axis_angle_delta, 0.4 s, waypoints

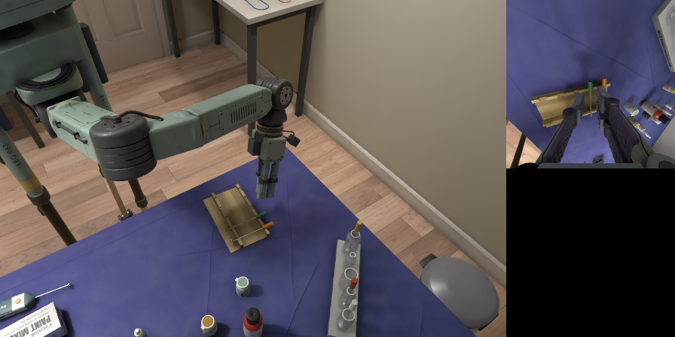R 659 244 88, 22 -37 -90, 87 -34 35, 20. Base. Camera 1027 -198 802, -45 50 -74, 74 68 0

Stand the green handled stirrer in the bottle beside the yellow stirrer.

position: 0.1 -0.5 -0.7; rotation: -0.63 0.73 0.26 1.0
base: 0.0 0.0 0.0
